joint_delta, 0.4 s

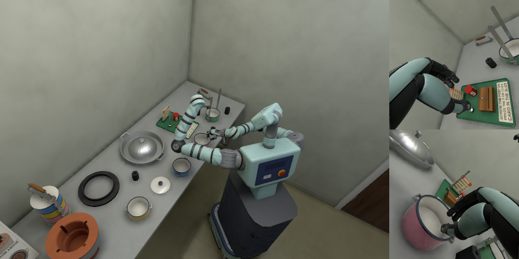R joints 85 11 -67 110 49 -100 99, 425 195 107, 27 21 -94, 73 59 34, 16, tips 13 25 105, 18 53 105, 3 54 105. L joints 67 65 5 115 118 -136 81, 523 301 322, 18 -3 -98, -97 16 -18, 37, tips 13 -14 105, 18 -64 106, 3 -64 105. Torso joints 150. Base. Camera -560 752 1312, 64 -28 -71, -32 -94 8

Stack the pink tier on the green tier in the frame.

R481502471490460532500501t500500500i500500500m500500500 L497497501501497500499501t500500500 T501 B500500500
